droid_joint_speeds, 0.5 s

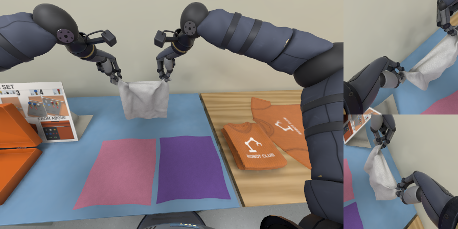R joints 110 25 -88 89 92 -67 27, 574 -3 295, 0 0 -100, 77 64 0, 0, tips 17 45 122, 25 54 125, 7 56 124, -11 43 56, -22 42 51. L joints 116 51 -95 103 83 -76 47, 568 207 294, 0 0 -100, -99 13 0, 0, tips 19 -56 118, 27 -61 127, 5 -41 118, -10 -43 56, -22 -41 51. Torso joints 622. Base. Head -3 46. Camera 131 -4 535, 70 -4 -72, -5 -100 0

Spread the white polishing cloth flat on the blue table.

[0.00, -0.21, -0.09, 0.16, -0.17, 0.08, 0.41, 1.00, 0.000, 0.000, 0.000, 0.000, 0.000, 0.000, 0.000, 0.000, 0.000, 0.000, 0.000, 0.000, 0.000, 0.000, 0.000, -0.03, 0.46, -0.04, 0.27, 0.06, 0.13, -0.35, 1.00, 0.000, 0.000, 0.000, 0.000, 0.000, 0.000, 0.000, 0.000, 0.000, 0.000, 0.000, 0.000, 0.000, 0.000, 0.000, -0.001, 0.000, 0.000, 0.000, 0.00, 0.00]
